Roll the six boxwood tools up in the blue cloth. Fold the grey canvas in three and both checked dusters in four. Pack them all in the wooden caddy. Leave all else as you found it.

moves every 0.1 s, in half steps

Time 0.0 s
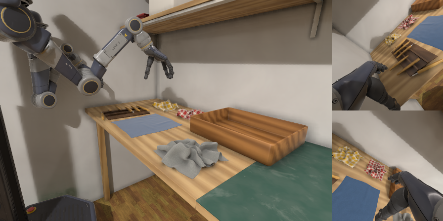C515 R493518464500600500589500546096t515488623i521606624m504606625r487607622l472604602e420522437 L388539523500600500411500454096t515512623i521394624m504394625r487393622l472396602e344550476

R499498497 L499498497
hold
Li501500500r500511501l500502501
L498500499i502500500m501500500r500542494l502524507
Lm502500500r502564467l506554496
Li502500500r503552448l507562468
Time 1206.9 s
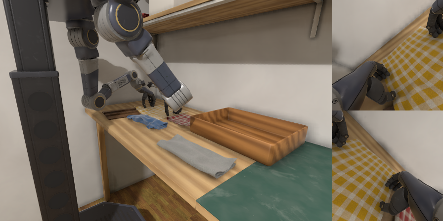C515 R511575506502600501567498574046t514516624i521577625m504577625r487578622l472579609e513531410 L473575546501600500421501439045t515483624i521423626m504423625r488423621l473421609e411550471

R499504497499500502500 L501504498
hold
Rt501501501
Rm500499500
Rt501505500i500496500m500496500r500496500l500496500 Lt500495500i500504500m500504500r500504500l500503500
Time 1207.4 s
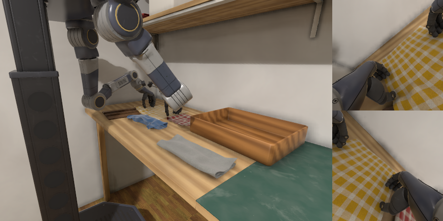C515 R511575506501600501567499574046t514516625i521577625m504577625r487578622l472579609e513530410 L473575546501600500421501439046t515484624i521423626m504423625r488423621l473421609e411550471

Rt501506500m500495500r500495500l500495500 Lt500494500i500505500m500505500r500505500l500504500
Ri500495500m500495500r500495500 Li500505500m500505500l500504500
Ri500496500m500495500r500495500l500495500 Lt501495500i500505500m500505500r500505500l500504500
Rt500505500i500496500m500495500r500495500l500495500 L500502500t501495500i500506500m500505500r500505500l500504500
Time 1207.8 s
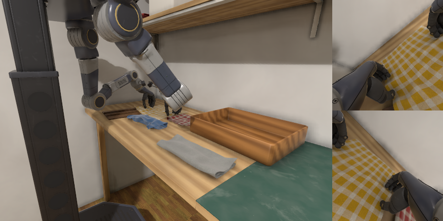C515 R511575506501600501567499574037t515520625i521572625m504572625r487572622l472574609e513530410 L473575546501600500421501439036t515480624i521429626m504429625r488428621l473425609e411550472

Rt500505500i500496500m500495500r500495500l500495500 Li500506500m500505500l500504500
Rt500506500i500496500m500495500r500495500l500495500 Lt500495500i500506500m500505500r500505500l500505500
Rt500506500i500496500m500495500r500495500l500495500 Lt500495500i500506500m500505500r500505500l500505500
Rt501507500i500496500m500495500r500495500l500495500 Lt500495500i500506500m500505500l500505500
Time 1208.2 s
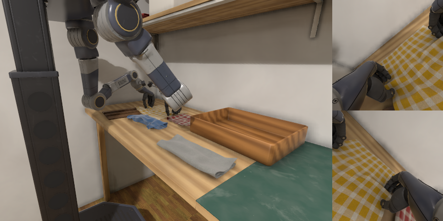C515 R511575506500600501567499574029t514523625i521567625m504565625r487566622l472567609e513530410 L473575547501600500421501439025t515476625i521436626m504435625r488434621l473431609e411550472

Rt501507499i500496500m500495500r500495500l500495500 Lt500494500i500506500m500505500r500505500l500505500
Rt501507499i500496500m500495500r500495500l500495500 Lt500494500i500506500m500505500r500505500l500505500
Rt500507499i500496500m500495500r500495500l500495500 Lt500494500i500506500m500505500l500505500
Rt500505500i500495500m500495500r500494500l500494500 Lt500494500i500506500m500505500r500505500l500505500
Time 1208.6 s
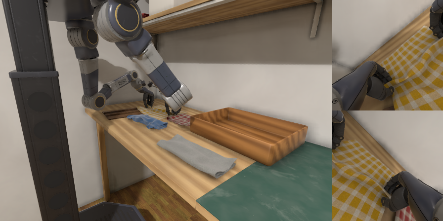C515 R511575506501600501567499574017t515529624i521562625m504559625r487559622l472561609e513530410 L473575547501600500421501439013t515470625i521443626m504441625r488440621l472437609e411550472

Rt500504500i500495500m500495500r500494500l500494500 Lt500494500i500506500m500505500r500505500l500505500
Rt500504500i500495500m500495500r500494500l500494500 Lt500493500i500507499m500505500r500505500l500506500
Rt500505500i500495500m500495500r500494500l500494500 Lt500493499i500507498m500505499r500505500l500506500
Rt500505500i500495500m500495500r500494500l500494500 Lt500493499m500506499r500505500l500506500
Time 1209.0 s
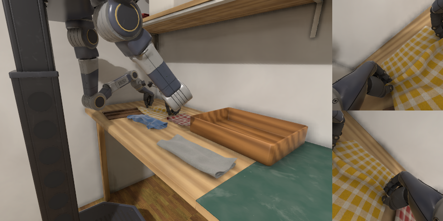C515 R511575506501600501567499574006t515533624i521556625m504553625r487552622l472554609e513531410 L473575547501600500421501439002t515465625i521450626m504447625r488446622l472444609e411550472

Rt500505500i500495500m500495500r500495500l501495500 Lt500495499m500505500r500505500l500506500
Rt500506500i500495500m500495500 Lt500497499m500505500r500505500l500505500
Rt500507500i500494499 Lt501493498i499502499m500501499r500504500
Rt501504499i500497499m500498499 Lt501487496i499505498m501502498
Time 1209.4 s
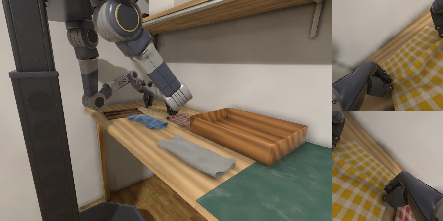C515 R511575506501600501567499574001t515535625i521552626m504550626r487547622l473549610e513530410 L473575547501600501421501439000t515466625i521451625m503450626r488451622l472450610e411550472

Rt501511497i500494498m500495498 Lt502482495i499507498m501502498
Rt502517495i499492497m501494497 Lt502483495i499508497
Rt502520494i499492497m501493497
Li499508497m500503499
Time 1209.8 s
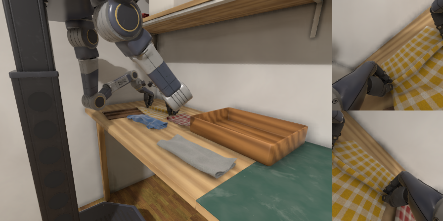C515 R511575507501600501567499574000t514535626i521550625m504550626r487547622l473549609e513530410 L473575547501600501421501439000t515464625i521451625m504450625r488453622l472451609e411550472

hold
R499506497
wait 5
R499500497 L499498497
R499494497 L499492497
R499488497 L498486499
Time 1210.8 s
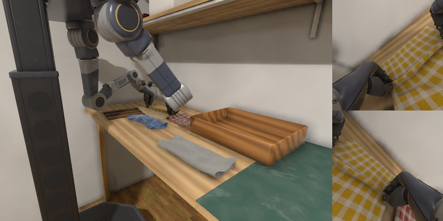C515 R511574506501600501567499574000t514535626i521550625m504550627r487547622l473549609e513530410 L473575546501600500421501439000t515463625i521451625m504450625r488453622l472451609e411550472

R499480497 L498478499t502483494m500503498
R499472497 L499472497
R499468497 L499468497
R499470497 L499468497
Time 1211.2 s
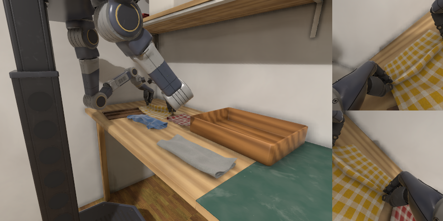C515 R511570506501600501567499574000t514535626i521550625m504550627r487547622l473549609e514529410 L473570547501600500421501439000t515463625i521451625m504450625r488453622l472451609e412550474

R499474497 L499472497
R498482499 L499484497
hold
hold
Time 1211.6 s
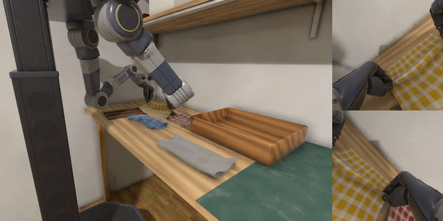C515 R511565506501600501567499574000t514535626i521550625m504550627r487547622l473549609e514529411 L473565546501600500421501439000t515463625i521451625m504450625r488453622l472451609e413550475

R501500498
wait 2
R496488494 L499488497
R494478490 L498476495500502500500
R493470488500502500500 L497468492500504500500
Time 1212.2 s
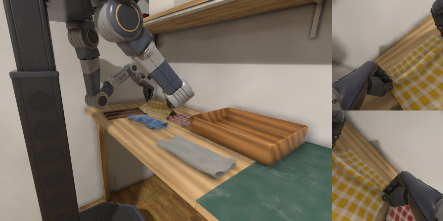C515 R510564506501600501567499574000t514535626i521550625m504550627r487547622l473549609e514528411 L473564546501600500421501439000t515463625i521451625m504450625r488453622l472451609e413549476

R493466488e509490504 L496466489499504502500
R491462487500502500500e511488505 L496462489499504502500
R490460484 L496462489500506500500
R490462484499502502500 L494462490500506500500
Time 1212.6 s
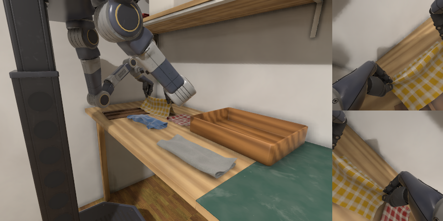C515 R508555503501600501568499573000t514535626i521550625m504550627r487547622l473549609e516527412 L472555544500600500419500442000t515463625i521450625m504450625r488453622l472451609e415549480

R490466484499504502500 L495464488500506500500
R488468483 L495468487500506500500
R487468480500504500500 L495470487500506500500
R486470478 L494468486500506500500
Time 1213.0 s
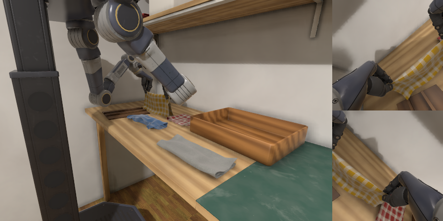C515 R506548500500600500570500571000t514535626i521550625m504550627r487547622l473549609e516526413 L471548542501600500416501446000t515463625i521450625m504450625r488453622l472451609e416548483

R485470477500504500500 L493470483499506502500
R485472477498504499500 L493472483499506502500e499494520
R486474478498504499500 L494474484500506500500
R489480481 L495478488500506500500
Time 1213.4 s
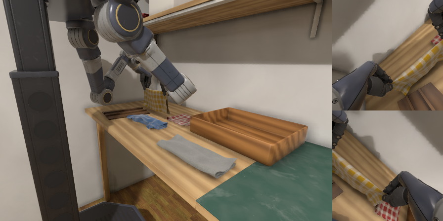C515 R503542495501600500573500569000t514535626i521550625m504550627r487547622l473549609e517525414 L470542539500600500414500449000t515463625i521450625m504451625r488453622l472451609e416547486

R491486487500502500500 L496484489
R494492490 L497492492500502500500
hold
hold
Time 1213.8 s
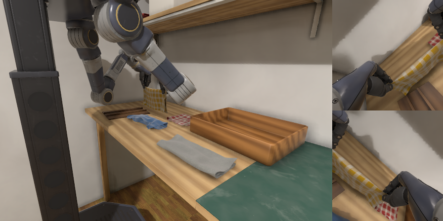C515 R502540493501600500573500568000t514535626i521550625m504550627r487547622l473549609e516525414 L469540538500600500413500451000t515463625i521450625m504451625r488453622l472451609e416547487

hold
hold
hold
hold
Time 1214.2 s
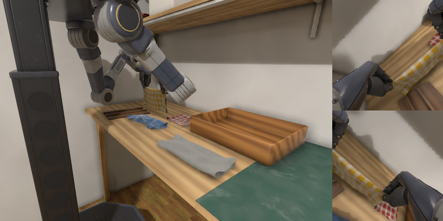C515 R502540493500600500573500568000t514535626i521550625m504550627r487547622l473549609e516525414 L469540538500600500413500451000t515463625i521450625m504451625r488453622l472451609e416547487

hold
hold
hold
hold
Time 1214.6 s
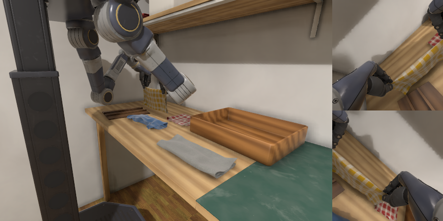C515 R502540493500600500573500568000t514535626i521550625m504550627r487547622l473549609e516525414 L469540538500600500413500451000t515463625i521450625m504451625r488453622l472451609e416547487

hold
hold
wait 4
R497504501 L497504501
R494512504499500502500 L496512503499500502500
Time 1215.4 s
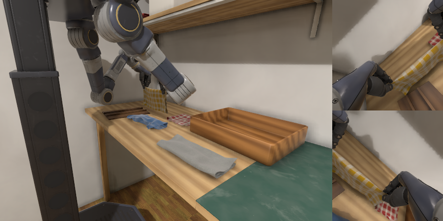C515 R501541494500600500573500568000t514535626i521550625m504550627r487547622l473549609e516525414 L469541538500600500413500451000t515463625i521450625m504451625r488453622l472451609e416547487

R494518504 L494516504
R496518505499500502500e501500498 L494518504499500502500
R504518506499500502500 L502518505498500504500
R512518508498500504500 L512518508
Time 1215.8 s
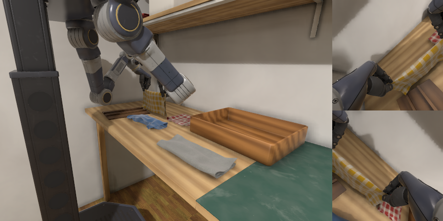C515 R501545495499600499573502568000t514535626i521550625m504550627r487547622l473549609e516525414 L469545540498600499413497451000t515463625i521450625m504451625r488453622l472451609e416547486

R517520511498500504500 L519520511498500504500
R523520513496500503500 L523522513498500504500
R524522514496500503500 L524520514498500504500
R522522515498500504500 L523522513498500504500
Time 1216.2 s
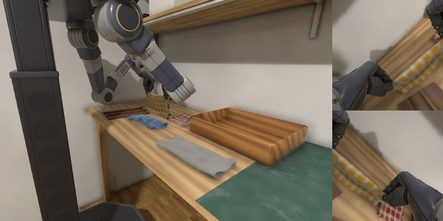C515 R506551499496600496573506568000t514535626i521550625m504550627r487547622l473549609e516525414 L474551543494600497413493452000t515463625i521450625m504451625r488453622l472451609e417546487

R522524515498500504500 L522522515498500504500
R523524516498500504500 L522524515498500504500
R523524516498500504500 L523524516498500504500
R524524514496500503500 L524524514500500504500
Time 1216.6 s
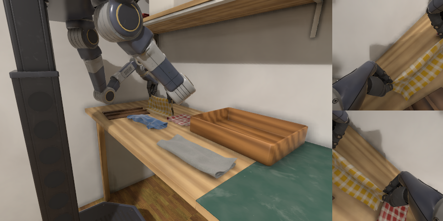C515 R511556503493600493573510568000t514535626i521550625m504550627r487547622l473549609e516525414 L479556547491599495413490452000t515463625i521450625m504451625r488453622l472451609e419545490

R524524514 L524524514500500504500
R523526516498500504500 L524526514
R523526516498500504500 L525524517499500502500
R525524517498500504500 L524524519498500504500
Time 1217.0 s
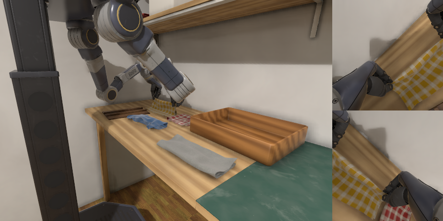C515 R516562506491599491572513568000t514535626i521550625m504550627r487547622l473549609e516524416 L484561550489599494413487452000t515463625i521450625m504451625r488453622l472451609e421544493

R525524517498500504500 L523526516498500504500
R523524516 L524524514498500504500
R523526516497500501500 L523524516498500504500
R524524514496500503500 L523524516498500504500
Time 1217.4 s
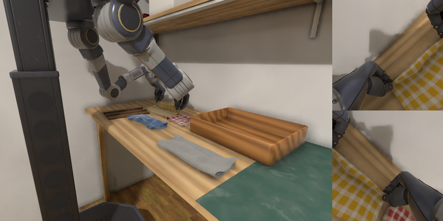C515 R522568510488599488572516567000t514535626i521550625m504550627r487547622l473549609e515522419 L490568555485598491414483452000t515463625i521450625m504451625r488453622l472451609e424542497

R523522513498500504500 L523522513
R518520513498500504500 L521518512499500502500
R517514511 L515514510498500504500
R514508507499500502500 L514508507
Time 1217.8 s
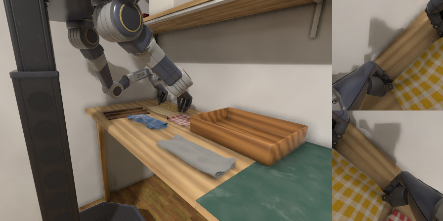C515 R526572513486598487572519567000t514535626i521550625m504550627r487547622l473549609e514520423 L494572558483598490414480453000t515463625i521450625m504451625r488453622l472451609e427539500

R509506504 L511504505
R507502503 L507502503502500501500
R504500502500500500500
L501500498
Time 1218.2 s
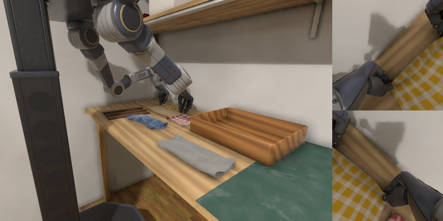C515 R528573515485598486571520567000t514535626i521550625m504550627r487547622l473549609e514518424 L495573559482598490414480453000t515463625i521450625m504451625r488453622l472451609e429538501

hold
hold
hold
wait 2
R500498496508500493500t502518494i500493497m500494497r500501500l499501500e508506488 L499498497504500491500t502485495i499507497m501502499r500499500l500499500
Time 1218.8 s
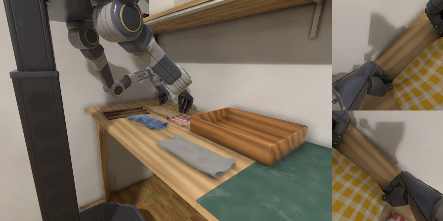C515 R528573515486598487572519567000t514535626i521550625m504550627r487547622l473549609e514518424 L496573559483598491414481453000t515463625i521450625m504451625r488453622l472451609e429538501

R500498496514500485500t501511496i500499499m500499497r500505500l499505500 L497498496509500482500t501491497i500501499m500498500r499495500l499495500
R500500496518502482500t501503498i500508501m500506499r500509500l499509500 L497498496513498477500t501499499i500493501m500493501r500493500l500491500
R499500497518500482500t501504499i500505500m500504499r500506500l500505500 L499498497513500477500i501493500m500494500r500493500l500493500
R503500499514500485500t501495499i500514500m500512499r500512500l500509500 L502500501509500482500t501507499i500485500m500488500r500486501l502491500
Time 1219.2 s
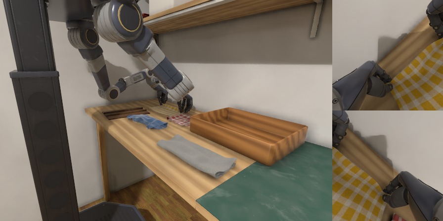C515 R528573515498600498573503568002t515537625i521552626m504554626r487554622l472556609e515523418 L496573559497600499413497452002t515463624i521447626m504445625r488447622l472444609e424543494

R504500502510500489500t500492499i500517499m500510499r500510500l500510500 L505500503508500488500i500485499m500491500r500489500l500491500
R506500505508500493500i500513499m500508500 L507500503506500492500t500507500i500491499l500493500
R508498506505500494500t500499500i500503499m500501501r500501500l500503500 L509498504503500493500i500497500l500495500
R509498504505500494500t500495501i500502500m500504501r500505500l500506500 L509498504503500493500t500504500i500497500m500495500r500495500l500494500
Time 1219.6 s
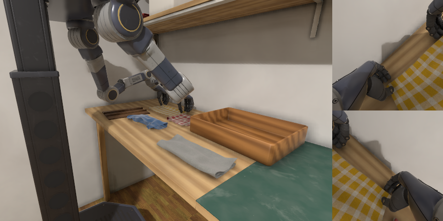C515 R530574517505600504573493568020t515530624i521565625m504563625r487563622l472565609e514524417 L498574561506600503413506452020t515470624i521435625m504436625r488436622l472434609e422544492

R511498505505500494500m500504500 L511498505503500493500t500504500
R511498505504500495500t500496500 L512498503503500495500
R508496506504500495500t500497500i500502500m500503500r500503500l500503500 L509496504504500495500t500504500i500497500m500496500r500497500l500496500
R504492502504500495500t500496500i500504500m500505500r500504500l500505500 L505492503504500495500t500505500i500496500m500496500r500496500l500495500
